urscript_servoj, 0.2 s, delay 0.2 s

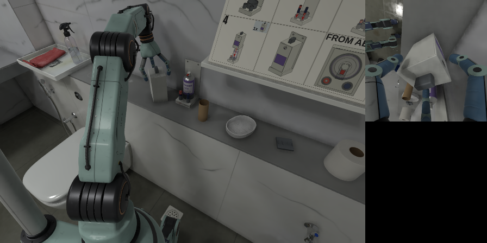R joints -11 34 53 -12 88 43, 574 63 142, -7 -19 -98, 86 -51 3, 106, tips 0 -61 146, 53 30 147, -53 30 147. Torso joints 166. Base. Camera -200 -249 642, 69 16 -71, 23 -97 0
servoj([-0.1881, 0.5972, 0.9231, -0.2055, 1.5393, 0.7435])
rq_move(65)
set_thumb([0.000, -0.061, 0.146])
set_index([0.053, 0.030, 0.147])
set_middle([-0.053, 0.030, 0.147])
set_torso([0.166])
set_base([0.000, 0.000, 0.0000])

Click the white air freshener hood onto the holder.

servoj([-0.1819, 0.5926, 0.9730, -0.2052, 1.4902, 0.7468])
rq_move(68)
set_thumb([0.000, -0.059, 0.146])
set_index([0.051, 0.029, 0.147])
set_middle([-0.051, 0.029, 0.147])
